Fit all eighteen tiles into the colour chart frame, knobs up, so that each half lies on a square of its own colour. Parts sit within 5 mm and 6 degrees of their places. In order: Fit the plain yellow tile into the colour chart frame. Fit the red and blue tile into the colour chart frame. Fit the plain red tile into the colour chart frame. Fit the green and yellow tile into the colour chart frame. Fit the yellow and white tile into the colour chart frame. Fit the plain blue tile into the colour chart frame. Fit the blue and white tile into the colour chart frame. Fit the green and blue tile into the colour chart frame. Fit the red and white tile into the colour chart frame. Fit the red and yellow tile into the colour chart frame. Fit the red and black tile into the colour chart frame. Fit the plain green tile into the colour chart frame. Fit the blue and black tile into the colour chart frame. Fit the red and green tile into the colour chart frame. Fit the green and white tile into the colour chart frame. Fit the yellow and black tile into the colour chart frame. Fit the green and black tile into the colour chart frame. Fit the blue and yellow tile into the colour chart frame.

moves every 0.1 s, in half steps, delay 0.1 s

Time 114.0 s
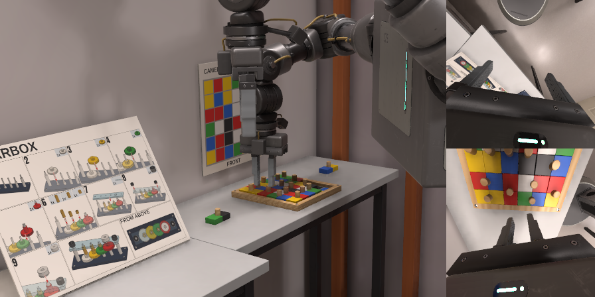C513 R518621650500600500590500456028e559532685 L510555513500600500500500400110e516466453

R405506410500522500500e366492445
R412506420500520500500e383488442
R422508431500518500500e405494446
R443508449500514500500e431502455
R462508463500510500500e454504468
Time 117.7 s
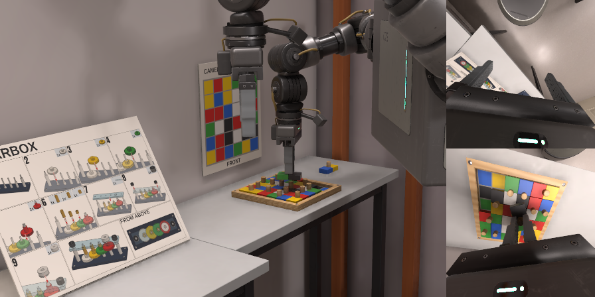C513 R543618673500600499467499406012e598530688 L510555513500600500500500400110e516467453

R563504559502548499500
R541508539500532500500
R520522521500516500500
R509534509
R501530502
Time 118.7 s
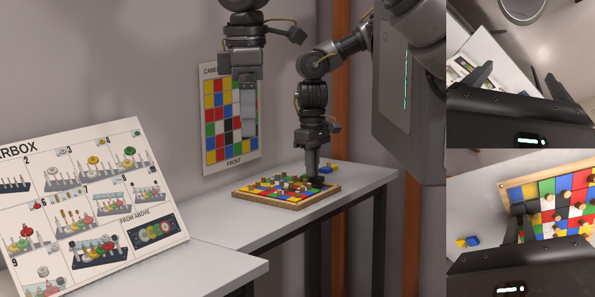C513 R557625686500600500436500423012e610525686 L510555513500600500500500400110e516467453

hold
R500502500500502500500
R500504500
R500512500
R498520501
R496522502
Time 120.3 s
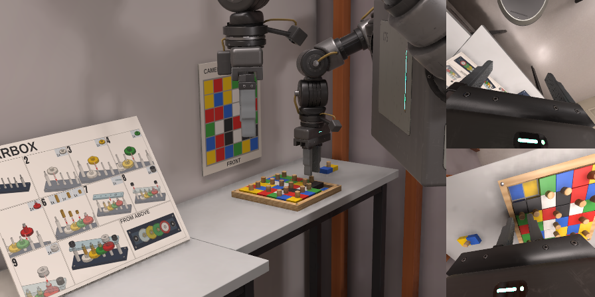C513 R557623688499600500436500423028e610524686 L510555513500600500500500400110e516467453

R531492574e521502493
R538494593
R543496602
R545498605
R545502605
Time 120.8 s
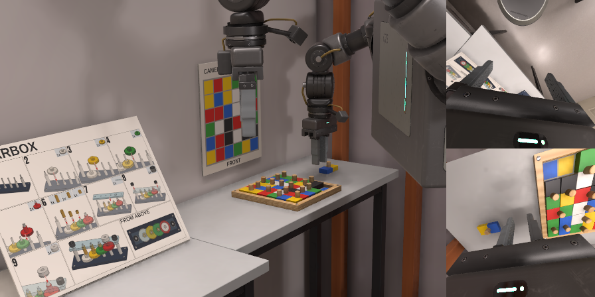C513 R566621708499600499436499424028e615523685 L510555513500600500500500400110e516467452

R541508598502500499500
R535512586
R527512563
R518508542
R511504521
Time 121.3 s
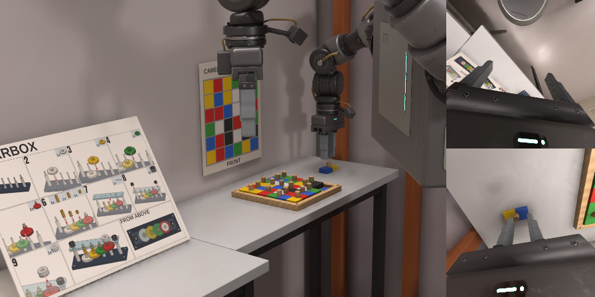C513 R574623728499600499436499423028e609523686 L509555513500600500500500400110e516467452

R504504507
hold
hold
R500500500
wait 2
R499518498500502500500
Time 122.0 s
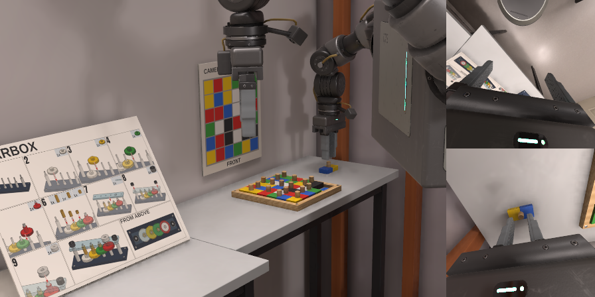C513 R575624730500600500436500424028e608524687 L510555513500600500500500400110e516467453

R497536499
R497538499
R500524500500500500472
hold
hold
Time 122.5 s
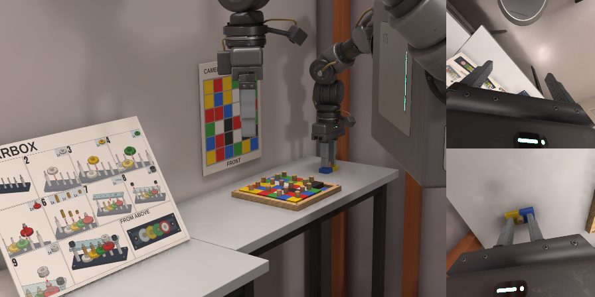C513 R574630730500600500435500424027e605526687 L509555513500600500500500400110e516467453

hold
R500496500
R498474501
R499450498
R500438491500488500500e530482493
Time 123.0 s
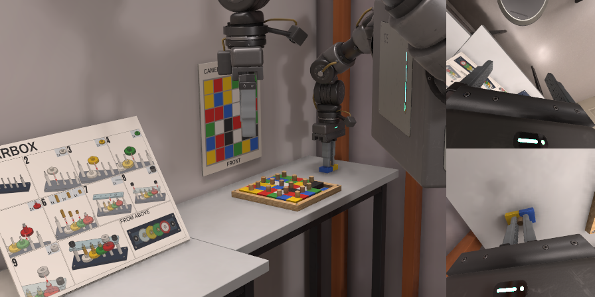C513 R575629730500600500435500424012e606525687 L509555513500600500500500400110e516467453

R499446480500472500500
R493466470500448500500
R492484459499430498500
R488494448499412498500
R487496441500402500500
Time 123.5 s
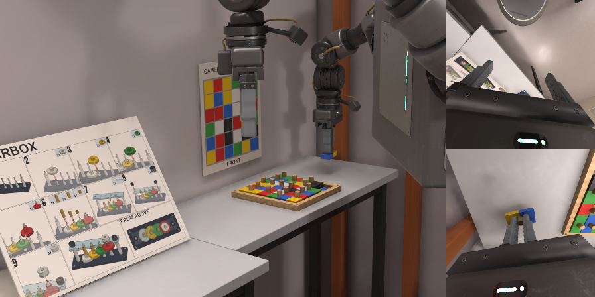C513 R573618723500600500467500406012e612519685 L510555513500600500500500400110e516467453

R488494439500398500500e517482493
R488494439500396500500
R486496440500398500500
R486498440500398500500
R487500437498396501500
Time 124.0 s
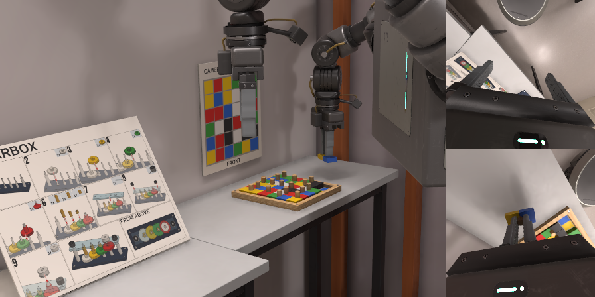C513 R571617710500600501541501409012e615515684 L510555513500600500500500400110e516467453

R488498439498398501500e501488497
R489500440500398500500e504494498
R488500439500396500500
R486502440500398500500
R486504440500398500500
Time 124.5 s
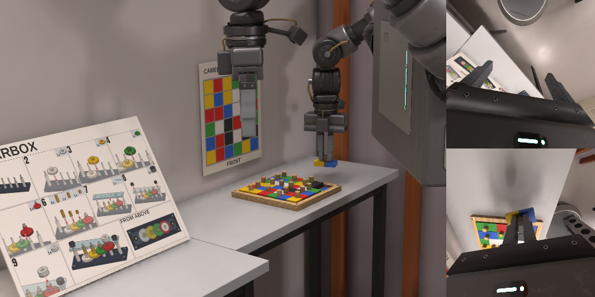C513 R567617696500600500596500471012e616512683 L510555513500600500500500400110e516467453

R487506441500398500500
R489506440500398500500e488504504
R489504445498408501500
R490504451498418501500
R492504464500438500500
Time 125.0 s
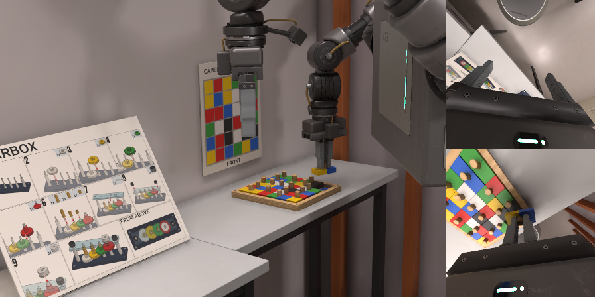C513 R564619682500600500585500552012e613511684 L510555513500600500500500400110e516467453

R493508474500458500500
R498522488500478500500
R500534496
R502530499
R500516500
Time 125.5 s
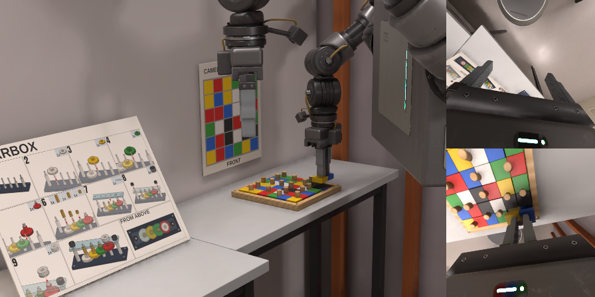C513 R563623676500600500564500577012e609513685 L510555513500600500500500400110e516467453

hold
hold
hold
hold
R502502499
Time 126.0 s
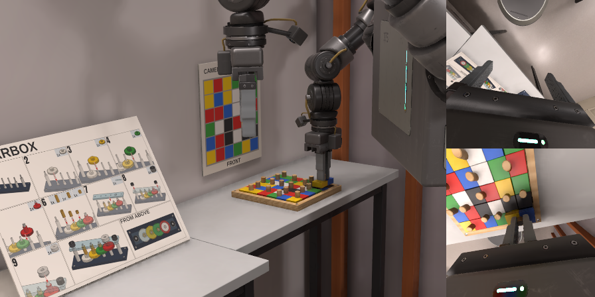C513 R563625676500600500564500577012e608514686 L510555513500600500500500400110e516467453

R502506499
R502514499
R500520500
R499520498
R500514500500500500510
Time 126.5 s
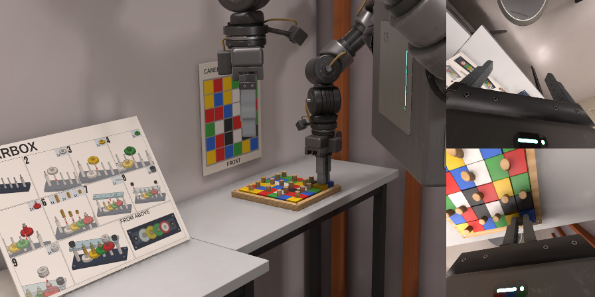C513 R563628676500600500564500577012e607515686 L510555513500600500500500400110e516467453

R500508500500500500508
hold
hold
R500496500
R500478500
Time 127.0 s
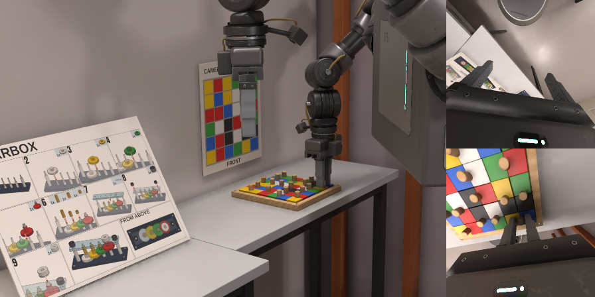C513 R563629676500600500564500577020e606516686 L510555513500600500500500400110e516467453

R500460500500500500508
R497446499e529484491
R495442498500500500540
R481420499500500500540
R470398500499500498540
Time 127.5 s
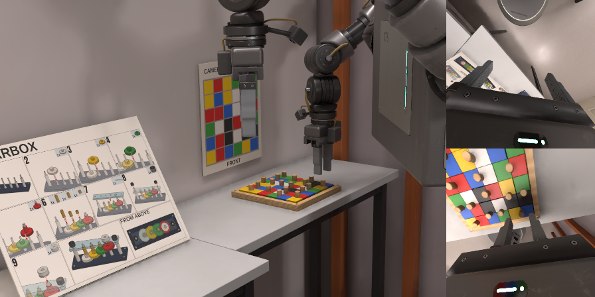C513 R563618676500600500564500577042e610513685 L510555513500600500500500400110e516467453

R458384502500500500540
R451386501500500500540e486458494
R457410500500500500532e472454494
R466438500e472454494
R479468500499500498500
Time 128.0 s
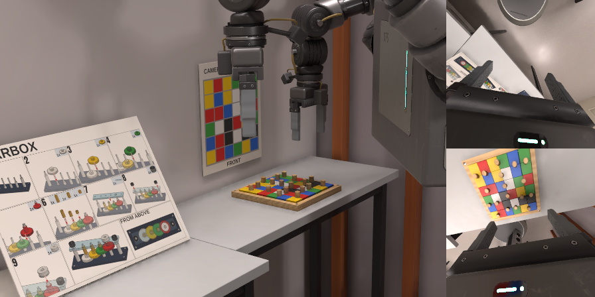C513 R553594676500600500564500577110e610504683 L510555513500600500500500400110e516467453

hold
hold
hold
hold
hold
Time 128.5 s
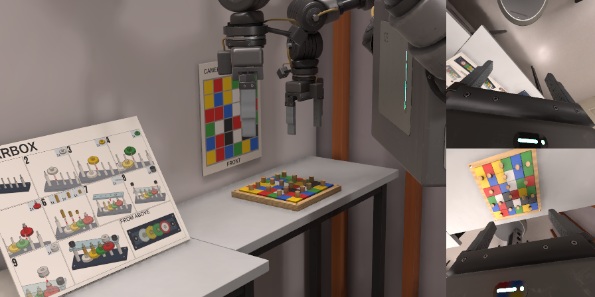C513 R551591676500600500564500577110e608501683 L510555513500600500500500400110e516467453

hold
hold
hold
hold
hold
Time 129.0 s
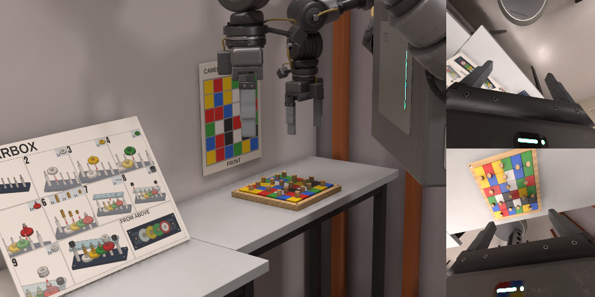C513 R551591676500600500564500577110e608501683 L510555513500600500500500400110e516467453

hold
hold
hold
hold
hold
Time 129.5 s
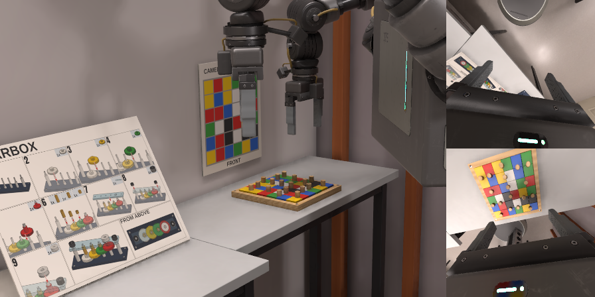C513 R551591676500600500564500577110e608501683 L510555513500600500500500400110e516467453

done
